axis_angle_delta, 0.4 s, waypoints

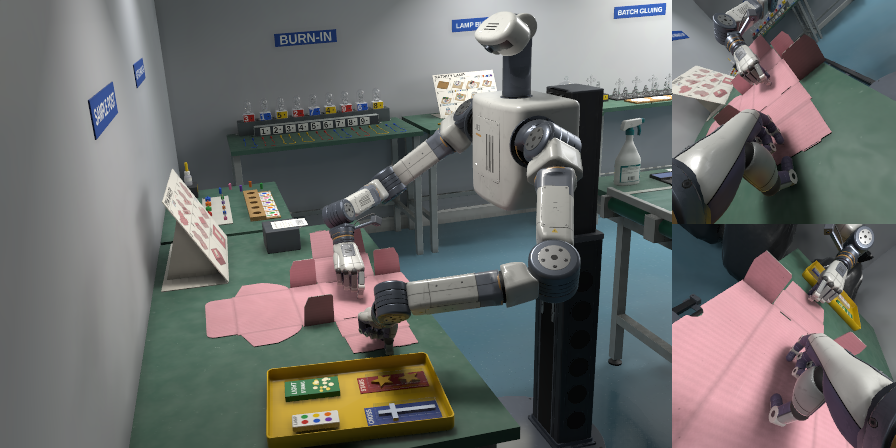R 491 -19 806, 1 0 -100, -1 100 0, 37, tips 16 10 112, 15 81 114, 6 43 74, -10 41 66, -22 39 59. L 494 272 800, 1 -18 -98, -1 98 -18, 11, tips 18 -28 107, 18 -64 107, 6 -43 75, -10 -40 66, -21 -39 60. Base. Camera 815 1592 1544, -16 -94 -31, -98 19 -7

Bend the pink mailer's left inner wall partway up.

right position: -0.1 -0.1 -0.8; rotation: -0.34 0.81 0.48 0.5; gripper: 3.5; thumb: -0.1 0.2 0.1; index: 0.1 0.2 0.1; middle: 0.0 0.0 0.0; ring: 0.0 0.0 -0.1; little: 0.0 0.1 0.0
left position: 0.1 -0.7 1.8; rotation: -0.05 0.12 -0.99 0.5; gripper: 0.0; thumb: 0.0 -0.2 0.0; index: 0.0 0.0 0.0; middle: 0.0 0.0 0.0; ring: 0.0 0.0 0.0; little: 0.0 0.0 0.0
base: 0.0 0.0 0.0
